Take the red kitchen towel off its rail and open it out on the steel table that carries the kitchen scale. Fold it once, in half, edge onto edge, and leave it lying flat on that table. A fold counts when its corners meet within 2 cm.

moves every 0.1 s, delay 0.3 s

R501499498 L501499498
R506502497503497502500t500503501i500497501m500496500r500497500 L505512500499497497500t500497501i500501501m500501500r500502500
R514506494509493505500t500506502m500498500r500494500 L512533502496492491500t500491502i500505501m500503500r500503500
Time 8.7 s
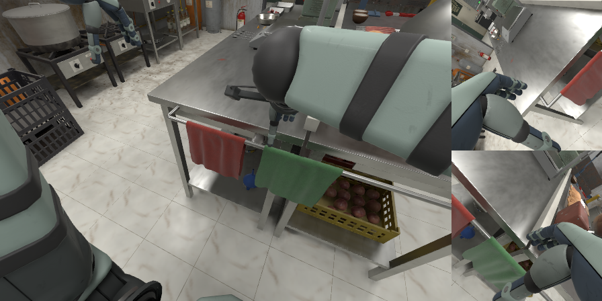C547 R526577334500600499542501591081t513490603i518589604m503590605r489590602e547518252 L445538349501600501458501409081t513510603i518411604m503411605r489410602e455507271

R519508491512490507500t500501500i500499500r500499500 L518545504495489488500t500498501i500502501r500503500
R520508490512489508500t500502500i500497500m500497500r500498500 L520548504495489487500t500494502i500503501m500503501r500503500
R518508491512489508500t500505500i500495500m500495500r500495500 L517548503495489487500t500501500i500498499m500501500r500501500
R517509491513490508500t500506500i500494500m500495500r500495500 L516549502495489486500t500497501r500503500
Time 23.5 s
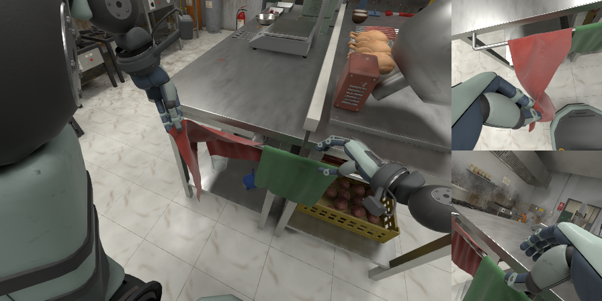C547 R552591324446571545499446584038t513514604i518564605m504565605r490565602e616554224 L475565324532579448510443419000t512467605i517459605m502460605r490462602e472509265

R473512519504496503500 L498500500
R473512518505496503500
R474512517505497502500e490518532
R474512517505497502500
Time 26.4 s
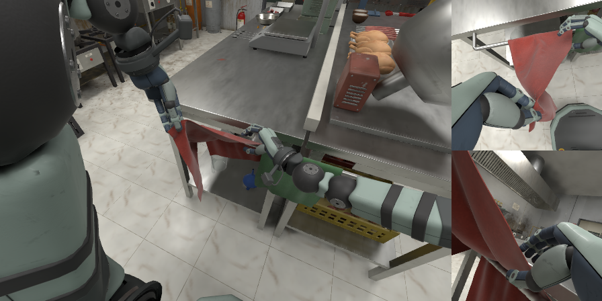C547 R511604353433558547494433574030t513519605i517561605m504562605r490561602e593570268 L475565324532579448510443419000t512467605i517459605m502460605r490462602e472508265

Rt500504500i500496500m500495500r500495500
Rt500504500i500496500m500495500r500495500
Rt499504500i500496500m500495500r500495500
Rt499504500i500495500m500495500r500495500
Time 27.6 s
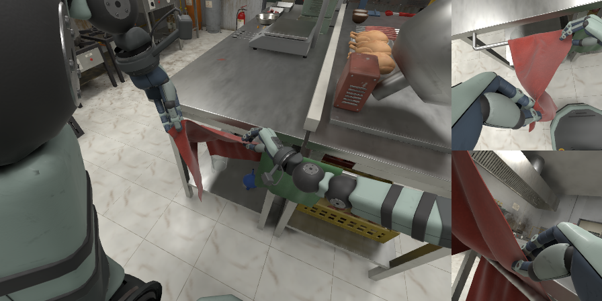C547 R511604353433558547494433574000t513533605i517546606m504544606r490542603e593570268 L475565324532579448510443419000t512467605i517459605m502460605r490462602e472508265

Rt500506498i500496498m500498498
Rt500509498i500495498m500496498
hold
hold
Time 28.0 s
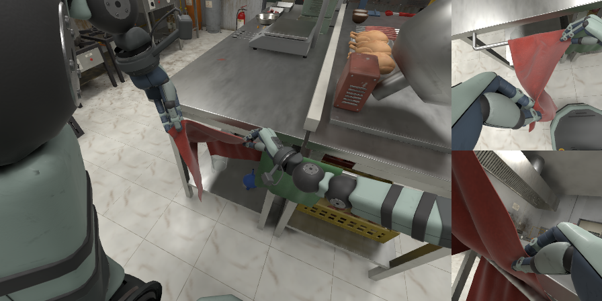C547 R511604353433558547494433574000t512534606i518543606m503541607r490539603e593570268 L475565324532579448510443419000t512467605i517459605m502460605r490462602e472508265

hold
hold
hold
hold
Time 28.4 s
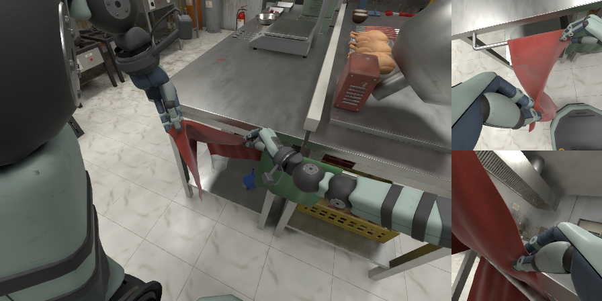C547 R511604353433558547494433574000t512534606i519543606m503541607r490539603e593570268 L475565324532579448510443419000t512467605i517459605m502460605r490462602e472508265

hold
L490495513505502503500
L480492527510503507500
L477492531512503507500
L477491531514502507500i499514493
L476490530515500506500
L476490529516500506500
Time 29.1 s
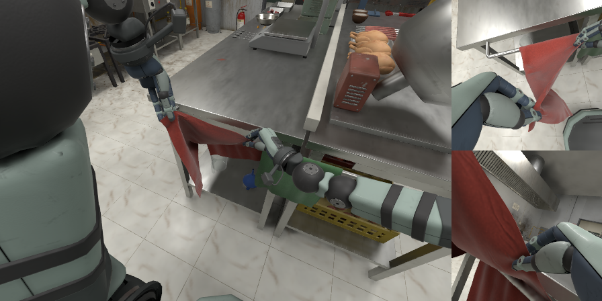C547 R511604353433558547494433574000t512534606i519544606m503541607r490539603e593570268 L469563332526586455511452413000t512467605i517459605m502460605r490462602e472509267

L475490529517499506500
L475490529518498505500
L475490528518498505500
L475489528517497505500
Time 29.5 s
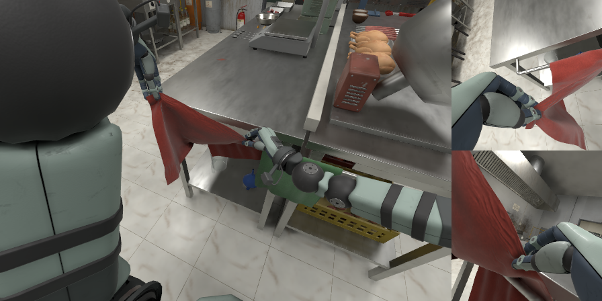C547 R510603352433557547494433574000t514536606i519546607m503540607r490539603e593570268 L458560347517596476513474405000t513466605i518457606m502460605r490462602e475511272

L474488528517496505500
L472487529518496505500
L472487530518497505500
L473488530517497506500
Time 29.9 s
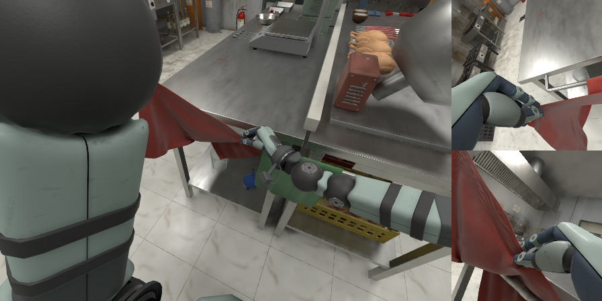C547 R509603352432557547494433574000t516541604i521552608m503539606r490539603e593569269 L449557361510600501517499401000t516467605i518456606m503463604r490462602e477512275

L473489530517496507500
L475490528515496507500
L483492517510497504500
hold
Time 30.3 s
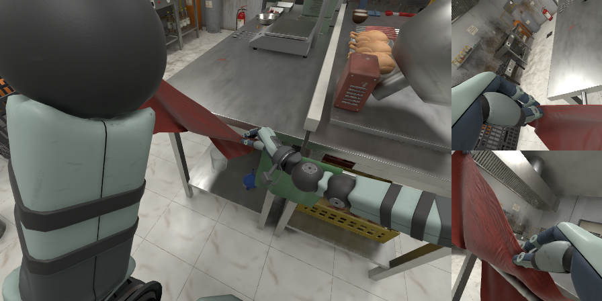C547 R510603352432557547494433574000t516540605i520551608m503538606r490539603e593570268 L437553377499596528520528406000t516467605i518456606m503463604r490462602e476515282

hold
hold
hold
hold
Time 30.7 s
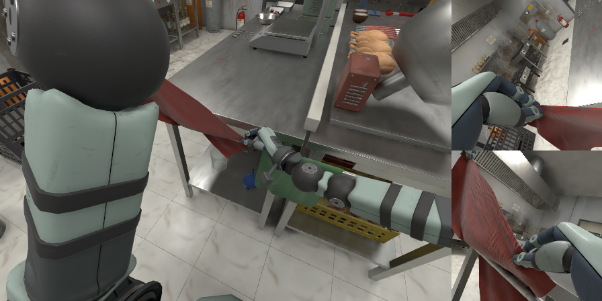C547 R510604352433557547494433574000t516540605i520551608m503538606r490539603e593570268 L433552382495593536520536409000t517467605i518456606m503464604r490462602e476516285

hold
hold
hold
hold
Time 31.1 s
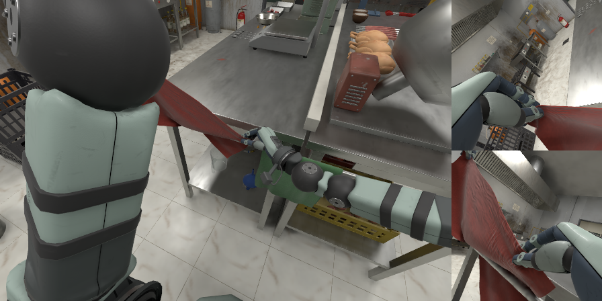C547 R510604352433557547494433574000t516540605i520551608m503538606r490539603e593570268 L433552382495593536520536409000t517467605i518456606m503464604r490462602e476516285

hold
hold
hold
hold
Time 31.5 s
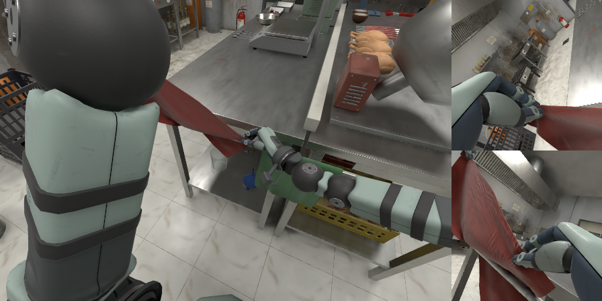C547 R510604352433557547494433574000t516540605i520551608m503538606r490539603e593570268 L433552382495593536520536409000t517467605i518456606m503464604r490462602e476516285

hold
hold
hold
hold
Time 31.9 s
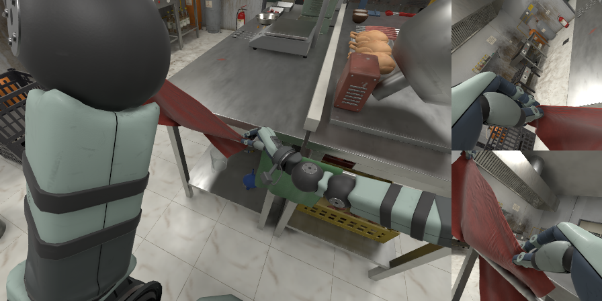C547 R510604352433557547494433574000t516540605i520551608m503538606r490539603e593570268 L433552382495593536520536409000t517467605i518456606m503464604r490462602e476516285

hold
hold
hold
hold
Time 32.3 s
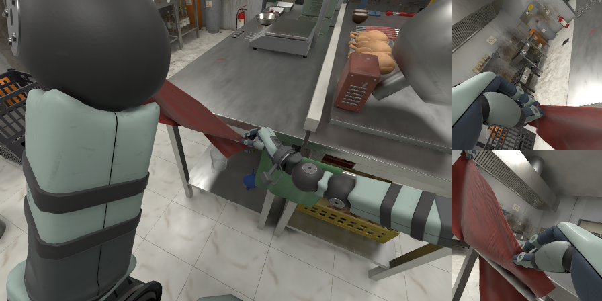C547 R510604352433557547494433574000t516540605i520551608m503538606r490539603e593570268 L433552382495593536520536409000t517467605i518456606m503464604r490462602e476516285

hold
hold
hold
hold
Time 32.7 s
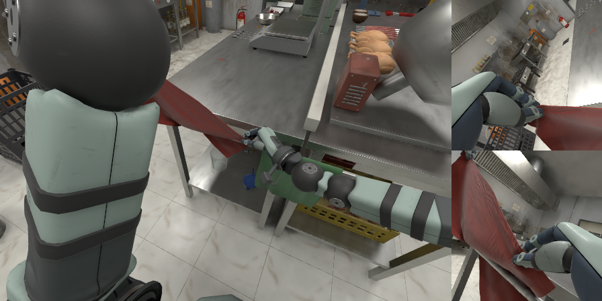C547 R510604352433557547494433574000t516540605i520551608m503538606r490539603e593570268 L433551382495593536520536409000t517467605i518456606m503464604r490462602e476516285

hold
hold
hold
hold
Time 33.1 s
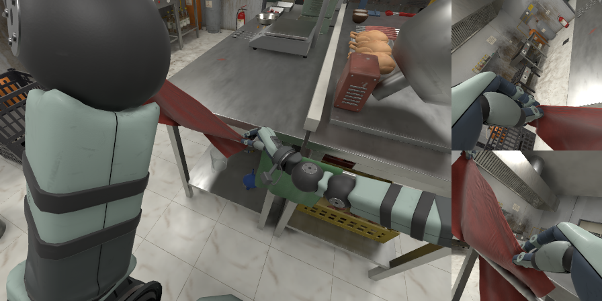C547 R510604352433557547494433574000t516540605i520551608m503538606r490539603e593570268 L433551382495593536520536409000t517467605i518456606m503464604r490462602e476516285

hold
hold
hold
hold
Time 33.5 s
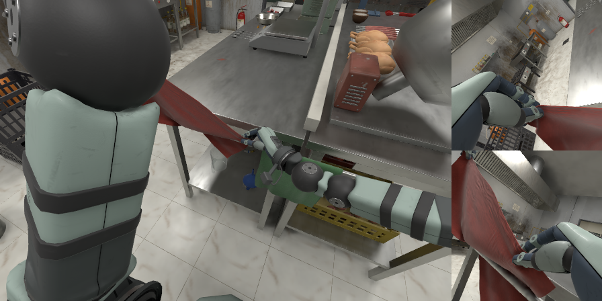C547 R510604352433557547494433574000t516540605i520551608m503538606r490539603e593570268 L433551382495593536520536409000t517467605i518456606m503464604r490462602e476516285

hold
hold
hold
hold
